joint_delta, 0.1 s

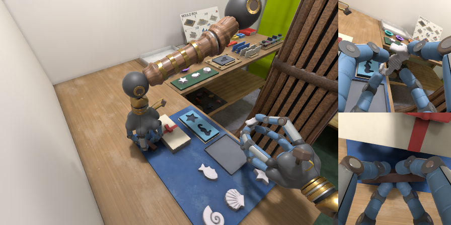R joints -22 38 48 45 -28 -74 -66, 768 -214 849, 0 0 -100, 57 82 0, 24, tips 0 -23 177, 20 -5 176, -3 21 177, -22 4 177. L joints 19 12 -9 61 85 -112 52, 540 73 1024, -21 -98 -1, -31 6 95, 67, tips 0 42 179, 26 0 173, 0 -45 179, -26 0 173. Torso joints 644. Base. Camera 934 208 1418, -41 -61 -68, -81 58 -3

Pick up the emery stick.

R500500500499500500501485t500509496i490510495m504486493r514492493 L500500500500500500500485t500487496i500500500m500521493r500500500 B500500500
